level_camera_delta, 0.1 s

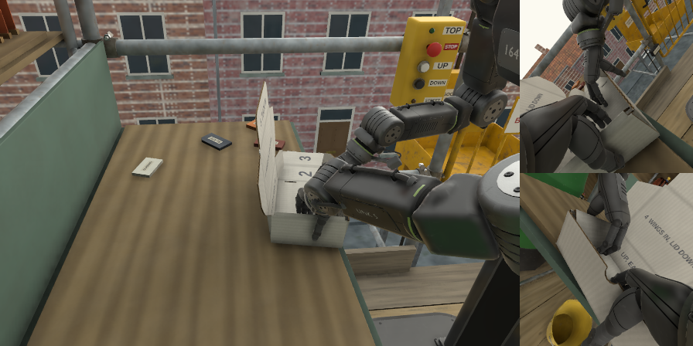R 176 528 681, -3 100 0, -96 -3 -28, 81, tips 12 -10 103, 18 89 104, 4 86 105, -10 90 102, -24 87 87. L 122 504 572, -8 99 7, -6 6 -100, 46, tips 10 -4 104, 18 -61 106, 3 -64 105, -10 -58 102, -23 -59 92. Base. Camera 559, 1 56 83, 100 -1 0

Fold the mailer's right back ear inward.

R499507501501500496500t500501500m498511500l500501500 L500501500501500500485t503489499i500503499m500501500r500500500l500499500 B500500500
